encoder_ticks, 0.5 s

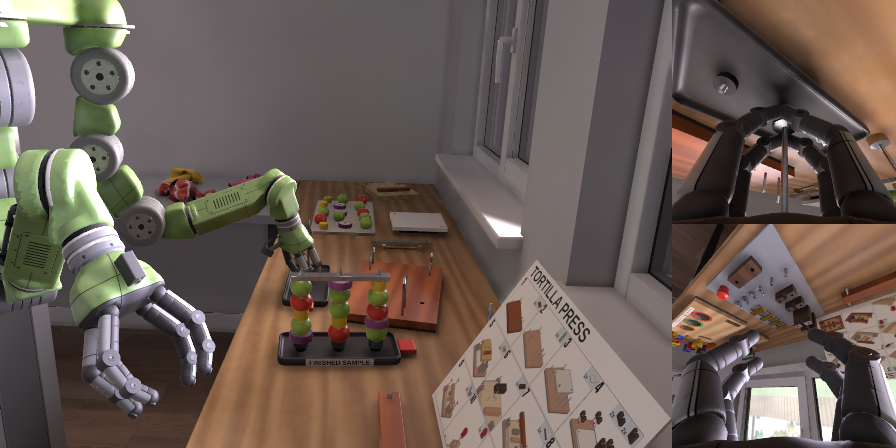R joints 44 -28 58 104 151 114 44, 425 -483 245, 57 -36 -74, 54 84 1, 53, tips 18 -35 146, 18 34 146, -18 34 146, -18 -34 146. L joints 16 -10 27 91 138 109 76, 492 349 33, 28 22 -94, -62 79 0, 0, tips 21 1 142, 18 -8 146, -18 -3 143, -18 6 143. Torso joints 735. Base. Camera 620 -1003 585, -4 96 -29, 100 5 2
2551,1731,2709,3234,3762,3342,2553,53,18,-35,146,18,34,146,-18,34,146,-18,-34,146,2230,1933,2359,3088,3614,3286,2915,0,21,1,142,18,-8,146,-18,-3,143,-18,6,143,735,0,0,2048

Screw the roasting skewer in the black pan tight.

2547,1732,2709,3233,3759,3341,2555,53,18,-35,146,18,35,146,-18,35,146,-18,-35,146,2344,1934,2384,3051,3804,3295,2355,0,19,5,147,18,-10,147,-18,-4,146,-18,7,146,734,0,0,2048
